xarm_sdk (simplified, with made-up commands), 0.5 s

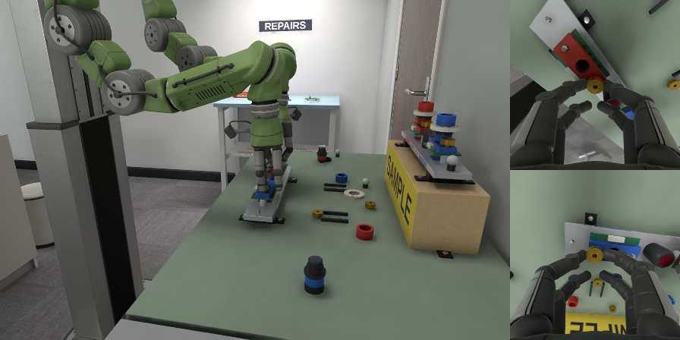R 521 -214 85, 7 1 -100, -15 99 0, 20, tips 18 -18 147, 18 18 147, -18 14 146, -18 -14 145. L 494 -60 85, -8 -9 -99, 77 -64 0, 19, tips 19 17 147, 18 -18 147, -18 -12 145, -18 11 145. Base. Camera 647 -929 366, -21 92 -33, 98 21 -2
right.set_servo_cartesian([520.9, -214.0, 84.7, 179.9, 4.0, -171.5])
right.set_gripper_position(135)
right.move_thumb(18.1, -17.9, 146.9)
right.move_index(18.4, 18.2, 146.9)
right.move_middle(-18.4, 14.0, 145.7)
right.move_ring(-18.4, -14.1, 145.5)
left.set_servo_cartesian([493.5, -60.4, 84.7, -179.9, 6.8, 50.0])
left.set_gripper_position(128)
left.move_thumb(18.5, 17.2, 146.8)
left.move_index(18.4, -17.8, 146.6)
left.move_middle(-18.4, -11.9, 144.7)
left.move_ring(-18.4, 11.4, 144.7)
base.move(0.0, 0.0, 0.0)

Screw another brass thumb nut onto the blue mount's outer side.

right.set_servo_cartesian([511.3, -231.5, 83.6, 180.0, 0.5, -240.3])
right.set_gripper_position(31)
right.move_thumb(18.1, -11.9, 144.9)
right.move_index(18.4, 10.4, 144.9)
right.move_middle(-18.4, 11.6, 145.0)
right.move_ring(-18.4, -11.7, 144.6)
left.set_servo_cartesian([488.1, -42.7, 83.9, -179.8, 6.9, -18.3])
left.set_gripper_position(25)
left.move_thumb(18.5, 10.9, 144.6)
left.move_index(18.4, -9.8, 143.6)
left.move_middle(-18.4, -10.9, 143.7)
left.move_ring(-18.4, 10.4, 143.6)
base.move(-0.1, 0.0, 0.0)
